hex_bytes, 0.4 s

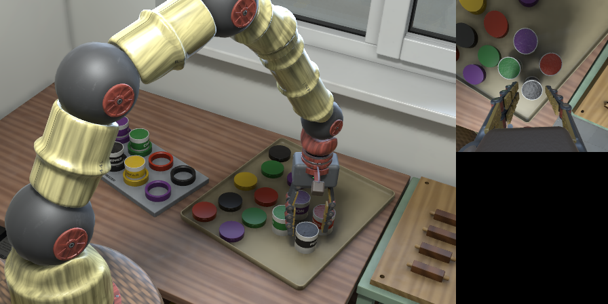R 199 1041 1119, -1 100 -1, 100 1 -1, 63. Base. Camera 1117, 1 60 80, 100 -2 0

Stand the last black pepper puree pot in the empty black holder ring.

7F88048B0800800800861800800800
